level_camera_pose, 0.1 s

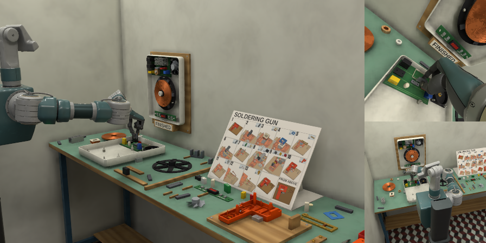R -246 526 2041, 0 100 0, 78 0 62, 0, tips 15 37 124, 16 54 126, 7 45 63, -10 43 56, -22 42 50. Base. Camera 605, 0 22 98, 100 1 0
R438631760500600500578500562000t500500500i500500500m500500500r500500500l500500500 B500500500

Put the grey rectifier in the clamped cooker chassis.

R438633760501600501578499562000t501512496i502488495m500499500r500499500l501500500
